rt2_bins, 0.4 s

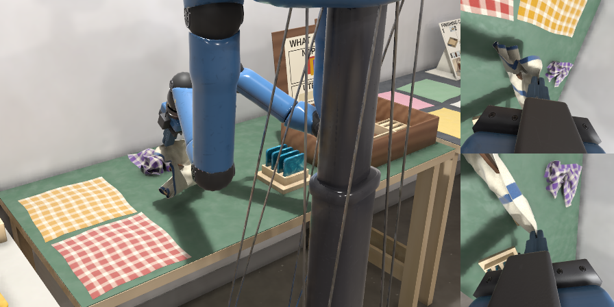R 453 -173 1006, 43 -10 -90, 88 -20 44, 3. L 469 6 1010, 46 -11 -88, 86 -20 47, 2. Base. Camera -681 1035 1678, 60 -68 -42, -75 -66 -1

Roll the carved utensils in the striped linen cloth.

0 151 123 121 129 134 128 246 145 124 127 128 128 128 247 128 128 128
